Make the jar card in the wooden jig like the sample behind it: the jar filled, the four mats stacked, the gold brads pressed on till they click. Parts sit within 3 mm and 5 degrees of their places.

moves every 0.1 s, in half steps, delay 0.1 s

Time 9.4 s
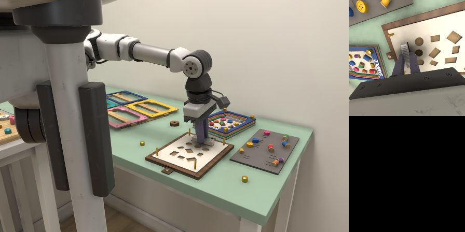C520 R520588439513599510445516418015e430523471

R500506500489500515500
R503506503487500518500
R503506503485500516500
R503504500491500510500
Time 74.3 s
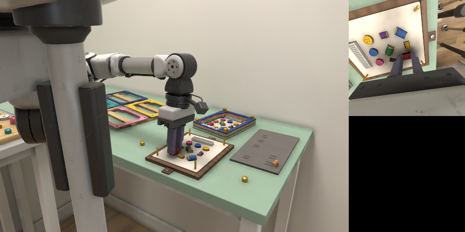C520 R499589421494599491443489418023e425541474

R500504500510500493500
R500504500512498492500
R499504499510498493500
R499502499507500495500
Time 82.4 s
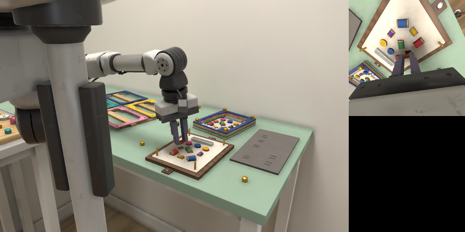C520 R503586430513599506411514458016e419541473

R500518497e500518503
R499514499
hold
R497504500
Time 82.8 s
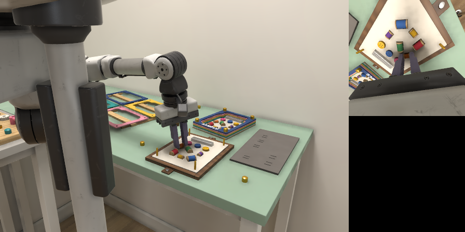C520 R503589430513599505411514458016e419543474

R499502499498500509500
R500504500494500516500
R503504500491500519500
R503504500491500516500
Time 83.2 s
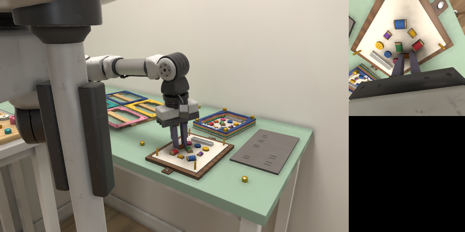C520 R503589430508600504410509457016e421543474

hold
R500502500499500504500
hold
hold
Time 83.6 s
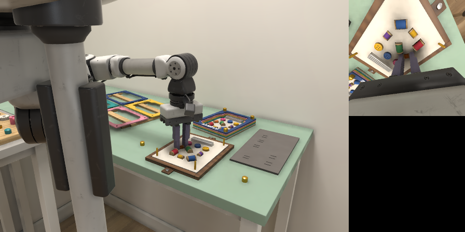C520 R503590430500600500410500457016e424542474

hold
R500500500500500500510
hold
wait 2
R500498500
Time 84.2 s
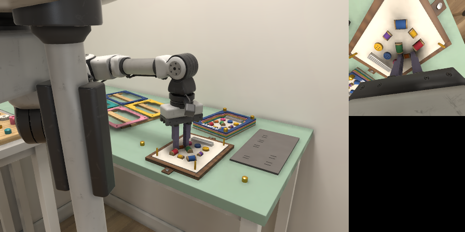C520 R503590430500600500410500457021e425542474

R499486501
R495472506
R474464522500498500500
R452466543500496500500e422470485
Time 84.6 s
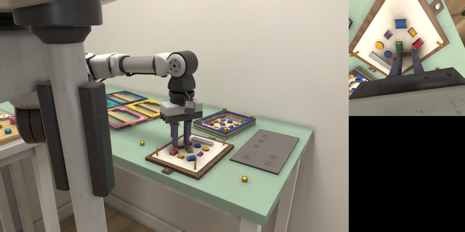C520 R503587430500600500410500457026e424541474

R425476564500494500500e381472472
R408488579500492500500e365490460
R402496586500492500500e362500449
R400500588500492500500e369488436
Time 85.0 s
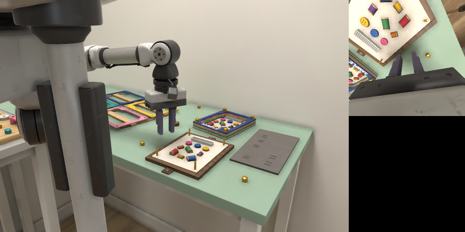C520 R490582442501600500411500454026e404537469

R400500588501490501500e380494433
R399500586501490501500
R400500588499492501500e411508434
R400500588499492501500e421484430
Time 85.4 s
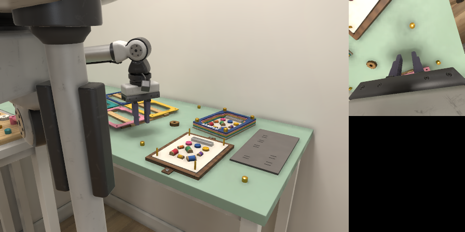C520 R470582459501600500414501448026e379538456

R400500588501492501500e435484435
R400500588501490501500
R402500589500490500500
R400500588500492500500
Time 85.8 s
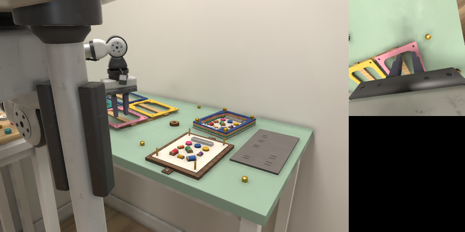C520 R449582477501600500418500443026e366536444

R400500588501492501500
R400500588501492501500
R402500589501490501500
R400500590501490501500
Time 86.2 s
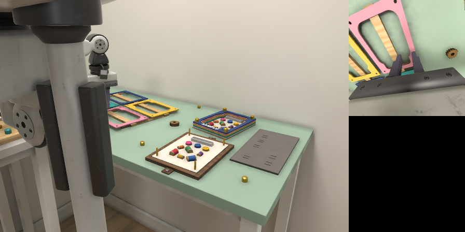C520 R429582495501600499421500439026e360539437

R402500589501492501500
R404502586501492501500
R418502574500492500500
R436504561
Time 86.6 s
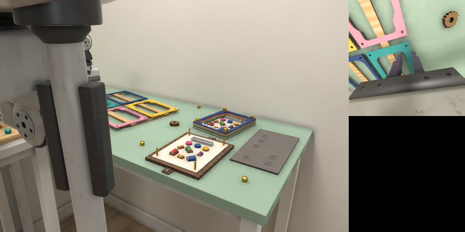C520 R409582513500600499425500434026e360539437

R458506543501496501500
R474508528
R486506515
R496506507
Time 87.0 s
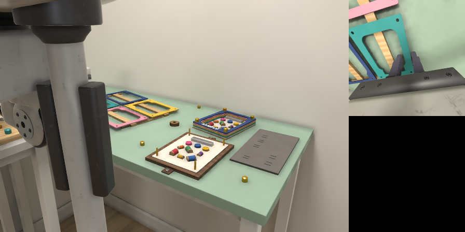C520 R398584522500600499427500431026e362540440

hold
hold
hold
hold
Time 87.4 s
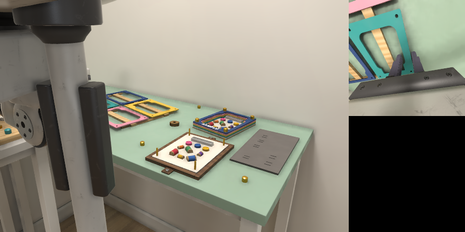C520 R398584523500600500427500431026e362540440

hold
R496506504
R495510509
R495518509
R499522504
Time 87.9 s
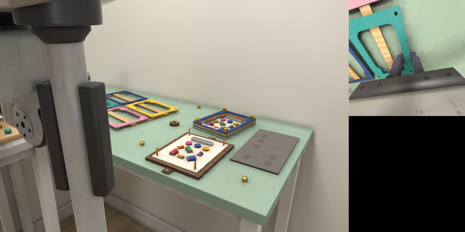C520 R397586524500600500427500431026e363540441

R500524503
R501520501
R500514500
R500510500
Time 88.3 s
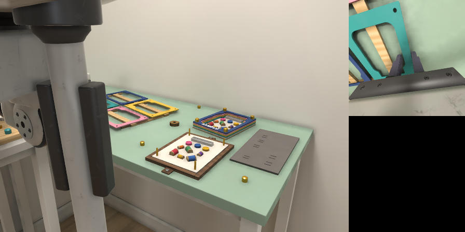C520 R397590524500600500427500432026e363542441

hold
hold
hold
R500500500501500499486
hold
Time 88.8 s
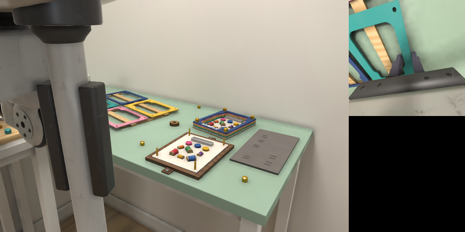C520 R397591524500600500427500431026e363543441

hold
hold
hold
hold
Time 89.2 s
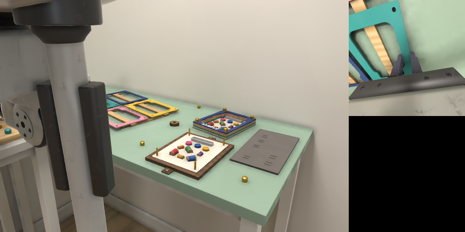C520 R397591524500600500427501431020e362543441

R500496500500500500492
R500484500
R504470496
R519458482500508500500
R541454464500516500500
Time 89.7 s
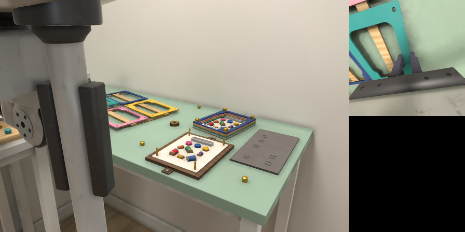C520 R398587524500600500427500432020e362542441

R568464443500526500500
R588480426499532501500e491470481
R599492417497536500500e494468483
R600496415499538499500
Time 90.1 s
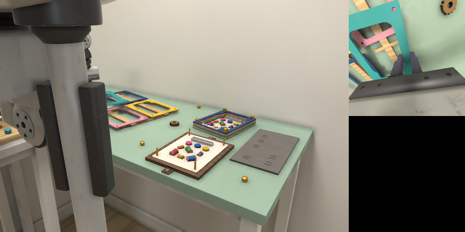C520 R409581514500600501417500444020e361537438

R600500418499538499500
R600500418500538500500
R601500417499538499500
R601500417499538499500
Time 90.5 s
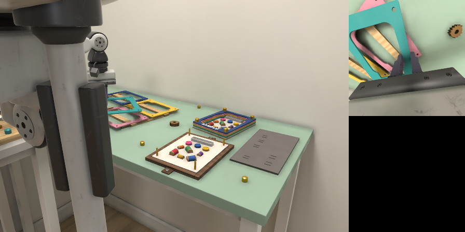C520 R432581495500600501405500470020e361534438

R601500417499538499500
R601500417500538500500
R600500418500538500500
R600500418499538499500
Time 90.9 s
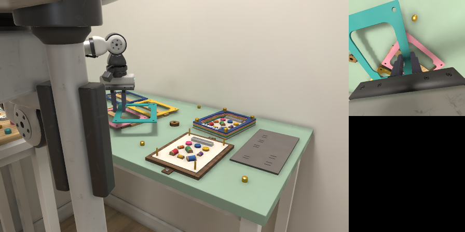C520 R452581478500600501400500496020e367533444

R600500418499538499500
R599500417499538499500
R599500417499538499500
R600500418499538499500
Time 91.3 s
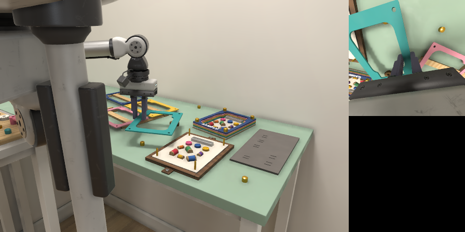C520 R470581464500600500402500520020e380531455

R600500418500538500500
R597500421500536500500
R582502432499530499500
R566502446499524499500
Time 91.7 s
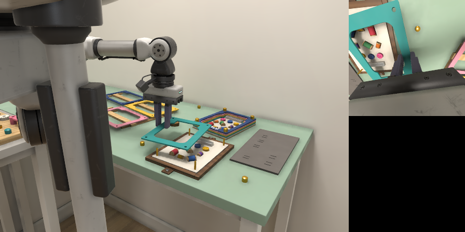C520 R492581445499600500412499547020e401528466

R544504464500518497500
R530504476501512499500
R515506487
R507506495500502500500
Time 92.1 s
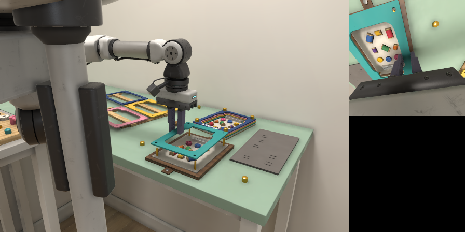C520 R500581438500600500417500556020e414527470

hold
hold
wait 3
R500504500
R500510500
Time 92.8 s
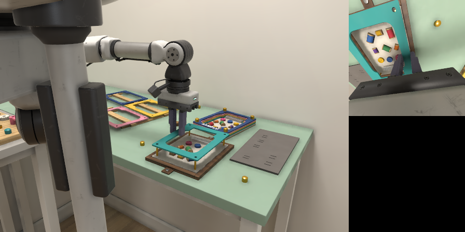C520 R501582438500600500418500557020e416527470

R500514500
R500516500
R500518500
R500522500
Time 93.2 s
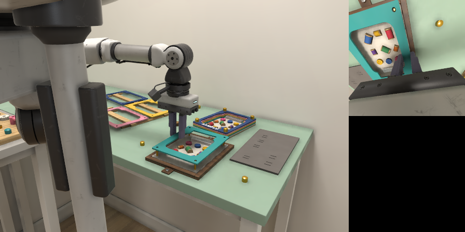C520 R501585438500600500418500557020e416528471

R500522500
R500518500
R500514500
R500510500
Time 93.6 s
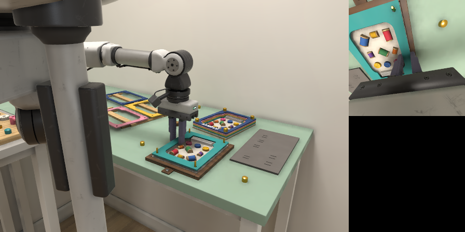C520 R501589438500600500418500557020e416530471

hold
hold
hold
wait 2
R500500500500500500510
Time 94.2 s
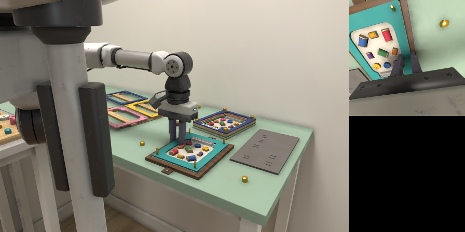C520 R501590438500600500418500557020e416531471

R500500500500500500505
hold
hold
R499494501
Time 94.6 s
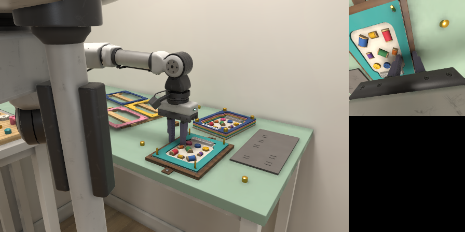C520 R501590438500600500418500557026e416531471

R499480501
R492468514500492500500
R482464538500478500500
R467470565500462500500
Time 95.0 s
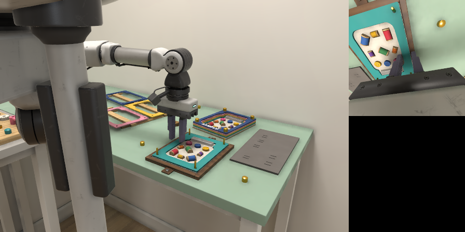C520 R500587439500600500417500556025e415529471

R458480587500450500500
R450490598500442500500
R448496604500440500500
R446500606500440500500
